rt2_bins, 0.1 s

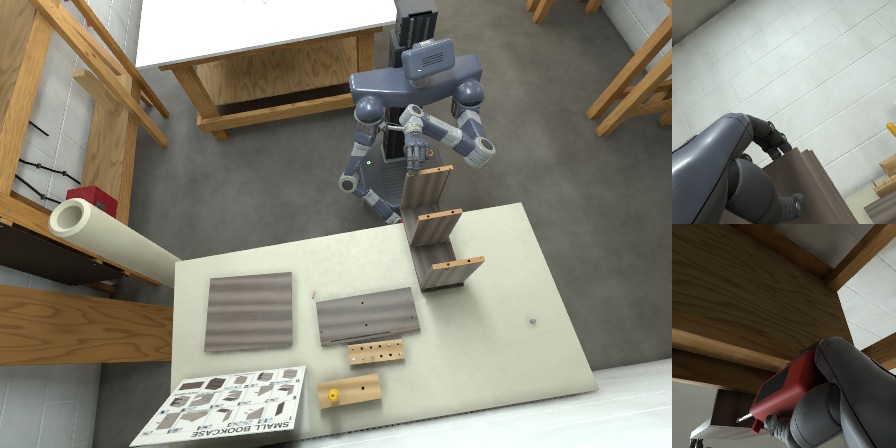R 506 -122 616, 4 -4 100, 93 36 -2, 35, tips 15 23 124, 18 73 125, 4 73 125, -13 63 120, -27 68 109. L 482 -141 1022, 88 -15 -44, -44 6 -90, 46, tips 15 -19 124, 24 -80 126, 6 -80 126, -10 -40 66, -21 -39 60. Base. Camera 1071 -395 2031, -40 -2 -91, 14 99 -8

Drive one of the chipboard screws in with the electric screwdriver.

0 128 128 130 128 128 128 201 128 128 128 128 128 128 128 128 128 128 125 127 128 128 128 128 128 126 128 128 128 169 128 128 128 128 129 128 128 128 128 128 128 128 128 128 128 128 128 128
